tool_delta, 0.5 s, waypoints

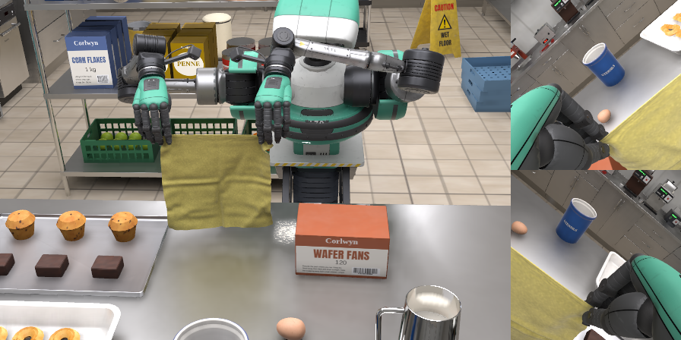R -221 591 1236, 8 98 -20, 6 -20 -98, 0, tips 15 42 126, 22 53 126, 4 49 126, -13 47 121, -28 49 109. L 0 591 1219, -5 97 -22, 19 23 95, 0, tips 15 -40 125, 22 -51 126, 4 -50 126, -13 -47 122, -27 -49 109. Camera 872, -2 48 88, 100 4 0

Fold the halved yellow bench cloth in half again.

R499500501500500500500t501516495i498490497m501495497l500501500 L499499500500500500500t502484495i498509497m500503499r500499500l500500500
